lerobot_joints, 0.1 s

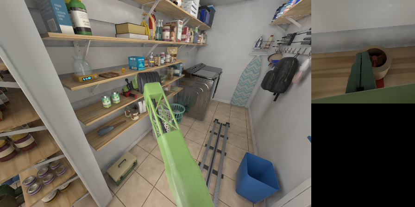R joints -11 52 62 84 30 72, 1213 348 349, 66 63 -41, 73 -66 15, 0. Torso joints 605. Base. Camera 30 178 782, 86 -16 -48, -18 -98 0
{"j1.pos": -11.1, "j2.pos": 52.5, "j3.pos": 62.0, "j4.pos": 83.9, "j5.pos": 30.0, "j6.pos": 72.5, "grip.pos": 0, "t1.pos": 605.0, "forward.pos": 0.0, "left.pos": 0.0, "turn_left.pos": 0.0}

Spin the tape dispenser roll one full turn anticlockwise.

{"j1.pos": -11.1, "j2.pos": 52.8, "j3.pos": 62.3, "j4.pos": 85.3, "j5.pos": 29.9, "j6.pos": 70.9, "grip.pos": 0, "t1.pos": 605.0, "forward.pos": 0.1, "left.pos": 0.0, "turn_left.pos": 0.0}
